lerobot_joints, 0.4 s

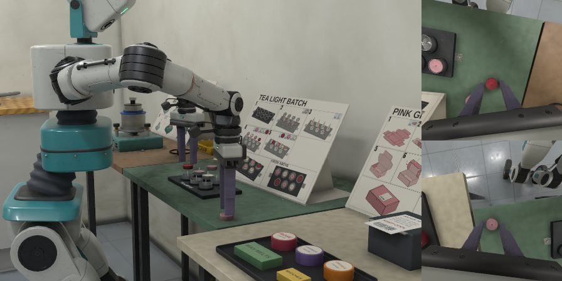R joints 109 62 -124 112 -88 71 -133, 414 -314 832, 0 0 -100, 0 100 0, 46. L joints 83 62 -92 119 -97 84 -88, 391 266 832, 0 0 -100, -57 82 -1, 46. Torso joints 319. Base. Camera 146 -1644 1242, 17 97 -18, 99 -17 -1
{"right_j1.pos": 109.5, "right_j2.pos": 61.9, "right_j3.pos": -124.1, "right_j4.pos": 111.9, "right_j5.pos": -87.6, "right_j6.pos": 71.2, "right_j7.pos": -133.3, "right_grip.pos": 36, "left_j1.pos": 83.1, "left_j2.pos": 62.3, "left_j3.pos": -92.3, "left_j4.pos": 118.9, "left_j5.pos": -97.0, "left_j6.pos": 83.9, "left_j7.pos": -87.9, "left_grip.pos": 36, "t1.pos": 319.3, "forward.pos": 0.0, "left.pos": 0.0, "turn_left.pos": 0.0}

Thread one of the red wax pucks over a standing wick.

{"right_j1.pos": 109.5, "right_j2.pos": 61.9, "right_j3.pos": -124.1, "right_j4.pos": 111.9, "right_j5.pos": -87.6, "right_j6.pos": 71.2, "right_j7.pos": -133.3, "right_grip.pos": 36, "left_j1.pos": 82.0, "left_j2.pos": 61.9, "left_j3.pos": -92.9, "left_j4.pos": 118.5, "left_j5.pos": -98.2, "left_j6.pos": 82.9, "left_j7.pos": -87.7, "left_grip.pos": 24, "t1.pos": 319.3, "forward.pos": 0.0, "left.pos": 0.1, "turn_left.pos": 0.0}
